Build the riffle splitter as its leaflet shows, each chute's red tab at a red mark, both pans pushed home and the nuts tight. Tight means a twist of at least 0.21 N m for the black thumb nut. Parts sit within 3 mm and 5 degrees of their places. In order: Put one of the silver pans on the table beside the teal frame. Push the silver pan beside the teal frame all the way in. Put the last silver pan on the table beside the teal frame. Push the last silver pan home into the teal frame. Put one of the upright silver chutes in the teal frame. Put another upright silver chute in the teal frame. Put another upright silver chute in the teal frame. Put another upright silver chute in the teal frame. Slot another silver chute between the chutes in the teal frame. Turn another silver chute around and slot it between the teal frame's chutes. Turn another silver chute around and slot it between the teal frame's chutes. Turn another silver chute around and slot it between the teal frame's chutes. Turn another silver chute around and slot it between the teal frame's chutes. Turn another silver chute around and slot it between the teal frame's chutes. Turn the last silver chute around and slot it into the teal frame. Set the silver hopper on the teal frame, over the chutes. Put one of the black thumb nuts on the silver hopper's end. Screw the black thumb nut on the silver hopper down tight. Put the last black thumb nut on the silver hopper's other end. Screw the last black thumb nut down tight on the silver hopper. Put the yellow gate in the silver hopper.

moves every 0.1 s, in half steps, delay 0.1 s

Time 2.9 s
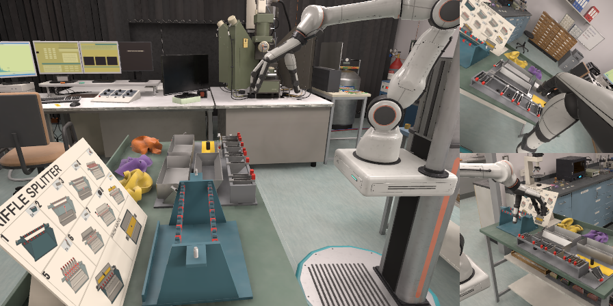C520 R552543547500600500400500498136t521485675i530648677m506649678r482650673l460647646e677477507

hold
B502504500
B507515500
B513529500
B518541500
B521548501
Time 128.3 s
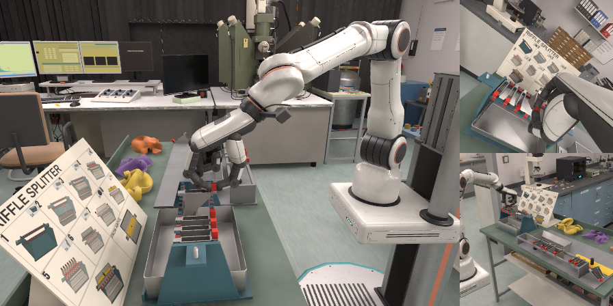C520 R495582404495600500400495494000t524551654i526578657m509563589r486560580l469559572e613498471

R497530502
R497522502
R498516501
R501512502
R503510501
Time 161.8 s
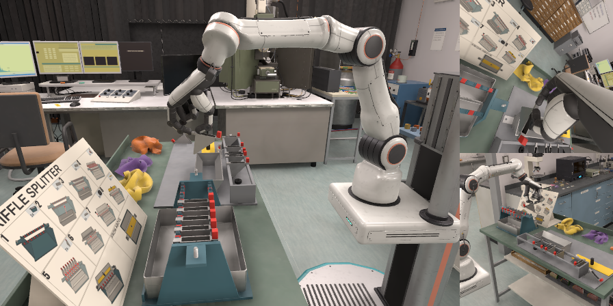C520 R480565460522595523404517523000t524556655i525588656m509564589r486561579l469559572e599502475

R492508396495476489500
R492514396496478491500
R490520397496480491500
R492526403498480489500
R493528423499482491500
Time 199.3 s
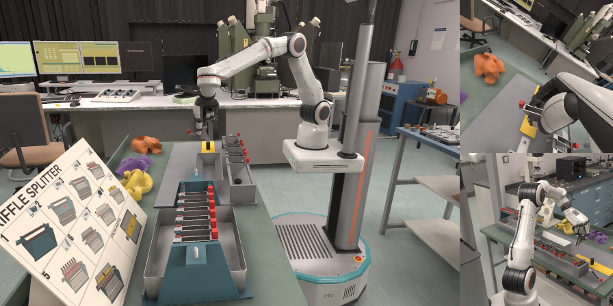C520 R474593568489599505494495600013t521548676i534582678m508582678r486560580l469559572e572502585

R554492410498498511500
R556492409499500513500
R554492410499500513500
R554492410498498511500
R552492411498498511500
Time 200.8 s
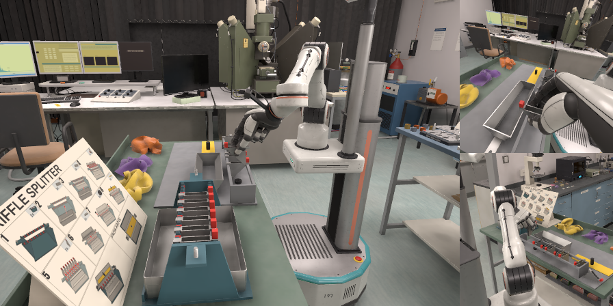C520 R513588495453588504494492600013t521548676i534582678m508582678r486560580l469559572e588513553

R502516499498498501500
hold
hold
R501496502
R501500502499500498500
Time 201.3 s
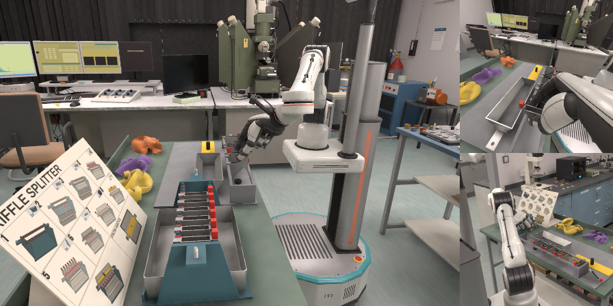C520 R514591492452587504494492600013t521548676i534582678m508582678r486560579l469559572e589514551

R498508501
R497518502497500499500
R499528503
R502534503498500501500
R502544503
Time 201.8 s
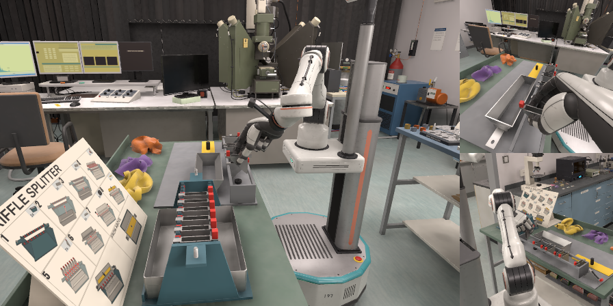C520 R514595492452588503494494600013t521548676i534582678m508582678r486560579l469559572e588515551

R504548502
R506540501
R507528503
R507520503
R504516502
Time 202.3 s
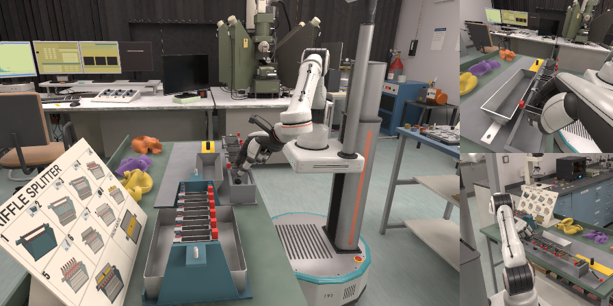C520 R515606492452587503494494600013t521548676i534582678m508582678r486560579l469559572e588517548

R501512502
R502510503
R502506503
hold
hold
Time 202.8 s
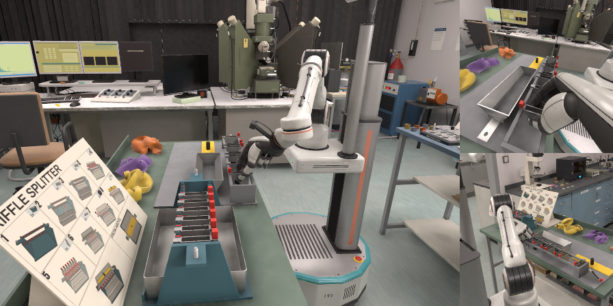C520 R515610493452588502494494600013t521548676i534582678m508582678r486560579l469559572e588518547

Rt500509498i499495499m500496499r500501500
Rt500503499i500498499m500499499
Rt500499500i500501500m500501500r500499500
Rt500499500m500501500r500499500
Rt500498500i500502500m500502500
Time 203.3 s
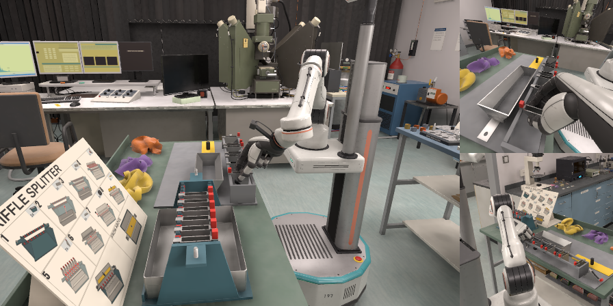C520 R515610493452588502494494600015t521547676i534583678m509583678r486560580l469559572e588518548

Rt500498500i500503500m500503500
Rt500495500i500507500m500506500r500500502l500499502
Rt500496500m500506500r500497504
Rt500498500r500498508l501497507
Rr500499506l501498505
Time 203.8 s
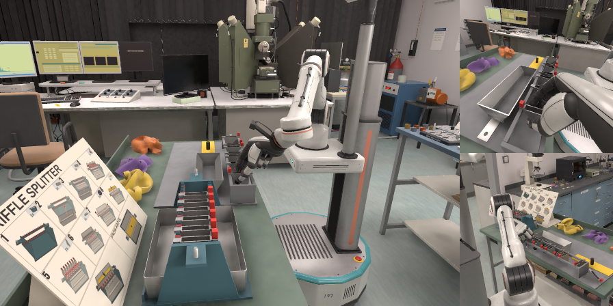C520 R515610493452588502494494600027t521542676i534590678m509589678r486558582l469558574e588518548

R501496502r500500504
R506486501r500500503l500500502
R513476501r500500503l500500502
R518470502r500500503l500500502
R520466501r500500503l501500502
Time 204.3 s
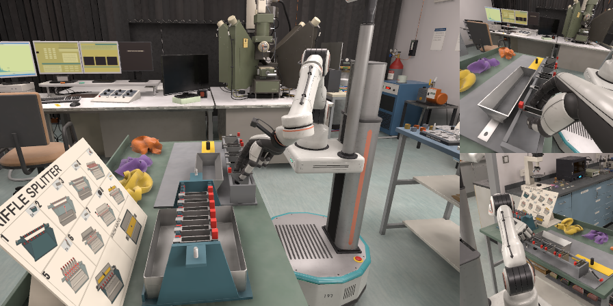C520 R516608492452588502494494600028t521541676i534591678m509591678r486557590l469556580e588517548

R514462500r499500503l501500502
R512460500l500500503
R508466502r500500501l500500502
R504474502
R499484503
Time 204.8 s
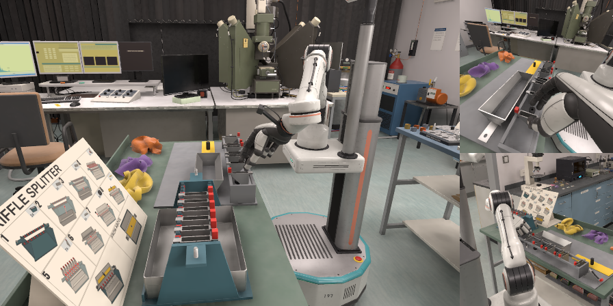C520 R520598492452588502494494600028t521541676i534591678m509591678r486557594l469556584e591514551

hold
hold
hold
Ri500501500
Rt500494502i499509502m500495497
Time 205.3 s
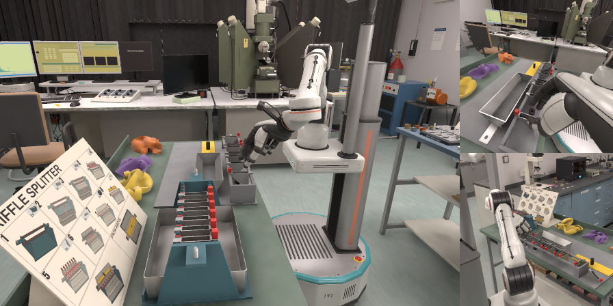C520 R520596492452588502494494600028t521542676i534591678m509591678r486557594l469556584e591513551

Rt500477504i497527504m499479480
Rt500461502i494539502m499471455
Rt501458498i491539497m500483445
Rt501467495i492529494m501497457
Ri494515496m501500478
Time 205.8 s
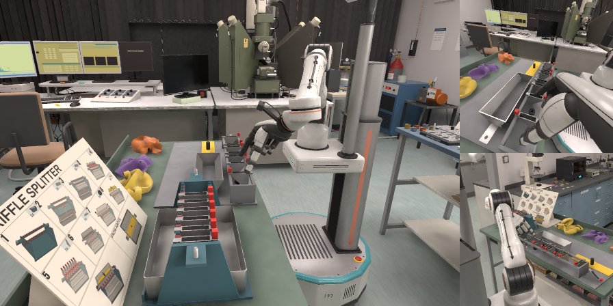C520 R520596492452588502494494600083t521496678i525639680m508563621r486557594l469556584e591513551

Rm501498491
Rm501498496
R499496503t500503501i500498501
R498482508t500508501i500492502m500500499
R494468516499502498500t500511501i500489502
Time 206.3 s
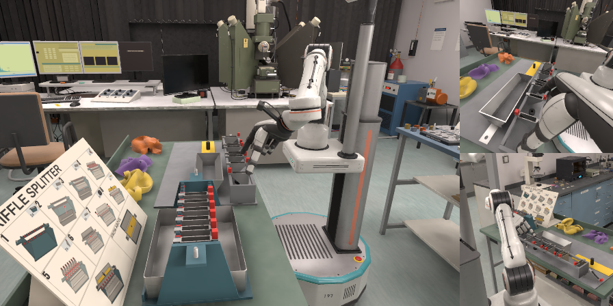C520 R520596492452588502494494600096t522487676i521647677m509562606r486557594l469556584e591513551

R484464534497512495500t500512500i500490500
R471468555496524491500t500511500i500496498
R461476573496532486500t500512500i500497498
R459480584494536487500t500512500i500494499
R465486585494536487500t500512500i500489500
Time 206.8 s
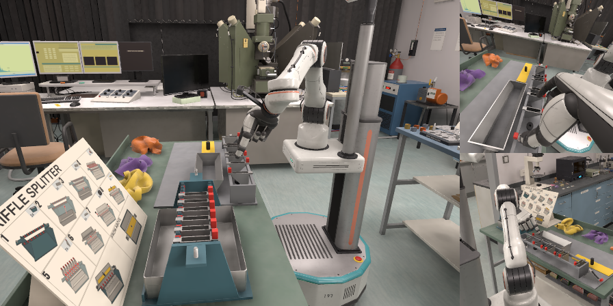C520 R513588506460591507512498599068t522507677i522630678m509562606r486557594l469556584e587510557

R469490584494536487500t500511500i500489500
R473494584494536487500t500509497i500488499
R476498585495536489500t500509492i500489493
R483500580495534489500t500509484i500488485
R485502576494534487500i502488481
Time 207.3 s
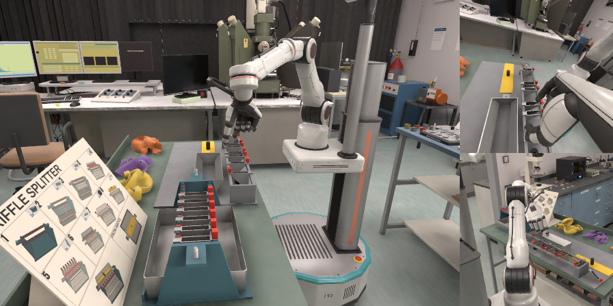C520 R507587529474596512544501590039t522525671i522609673m509562606r486557594l469556584e578507567

R488500577494536487500t500503491i502490487
R493502574493536490500t502507493i502490494
R496502572493536490500t502512495
R497502569493534490500i501495500
R499502568493536490500i500497500
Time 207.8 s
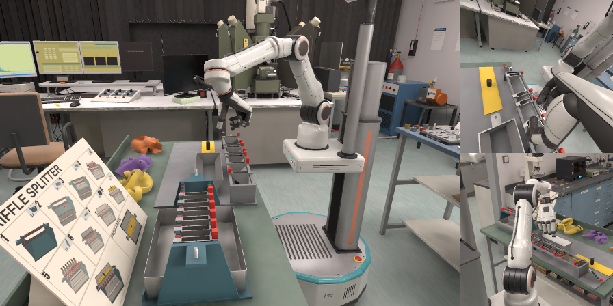C520 R505587548488599512572501570018t524538655i524593656m509562605r486557594l469556584e572505576

R502504565493536490500t500503499
R504504562492536491500
R505502559492534491500t500497500
R505502556492534491500t500500499i500496499m500500499r500500498l501500499
R507502555492536491500t500501500i500499500m500501500r499500500l501499501
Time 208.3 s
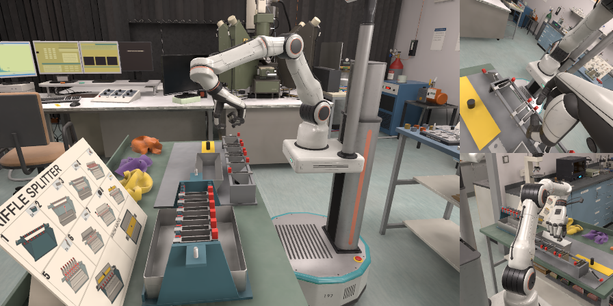C520 R506589564499600506591498542015t524540654i524591656m509562605r486557594l469556584e569503586

R508504552492536491500i500498500l500499500
R507504551492534491500i500501501m500500501r500500501l500500501
R507504551492534491500i500501500
R507502548491536494500
R508502545491536494500
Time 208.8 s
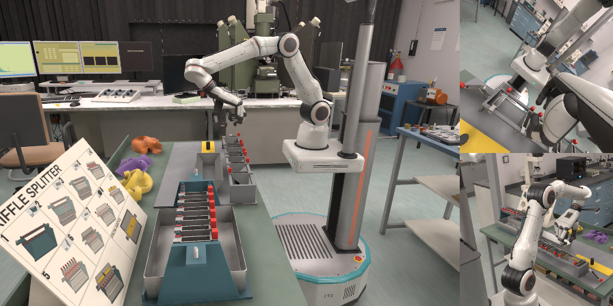C520 R508590577508600496599492510012t524542654i525591657m509562606r486557594l470556585e567502596

R508504542490534492500
R507506541490534492500
R507506541490534495500
R506504542490536495500
R504504540490536495500
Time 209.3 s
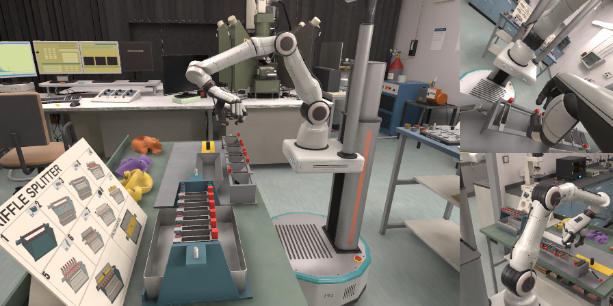C520 R510592588511598484596486477012t524542654i525591656m509562606r486557594l470556585e567501605

R505506537490534495500
R505506537490534495500
R503506538490536495500
R502506539490536495500
R502508539490536495500
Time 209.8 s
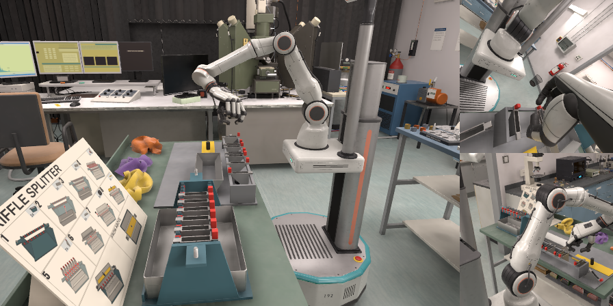C520 R510594597509595471582477448012t524542654i525591656m509562606r486557594l470556585e569500614

R501510538491534497500
R501510538489534498500
R502512539489534498500
R500516540489536498500
R498520542489536498500
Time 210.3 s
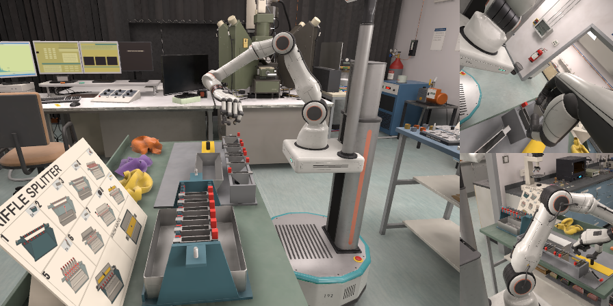C520 R509597607501591459559467427012t524542654i525591656m509562606r486557594l470556585e571500623

R498524542489534498500
R499528543489534498500
R499530539490532499500
R501530531493528500500
R501528521496518500500
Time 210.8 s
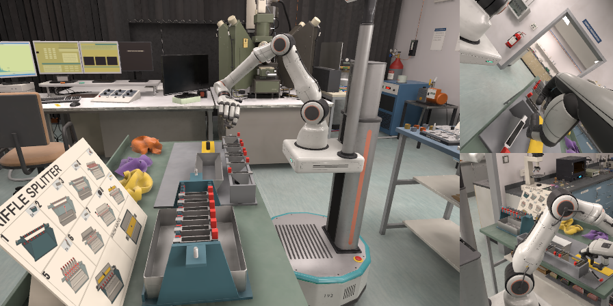C520 R507604617489586451533456416012t524542654i525591656m509562606r486557594l470556585e571502632

R500524512498508501500
R500516504
hold
hold
hold
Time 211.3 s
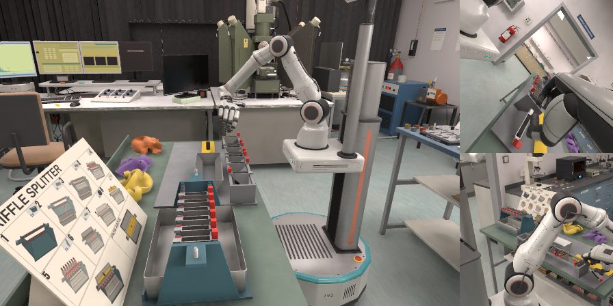C520 R507609620486586450527455415012t524542654i525591656m509562606r486557594l470556585e570503635

hold
R500510493
R500520486503500501500
R498526482
R497520485
